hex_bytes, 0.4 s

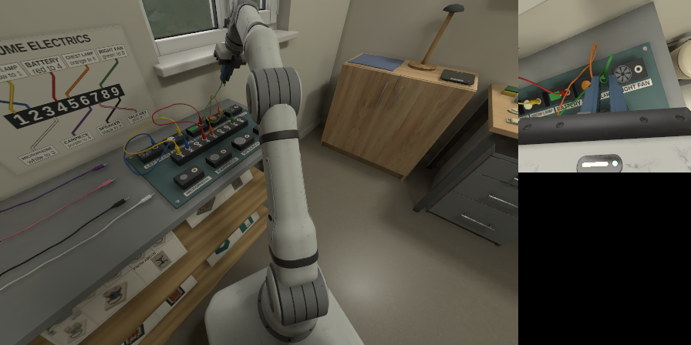R -133 264 779, -40 87 28, 79 17 59, 11. Base. Camera 1245, 0 71 70, 100 0 0

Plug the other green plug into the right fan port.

726ACDB567B395E515FF6800800800
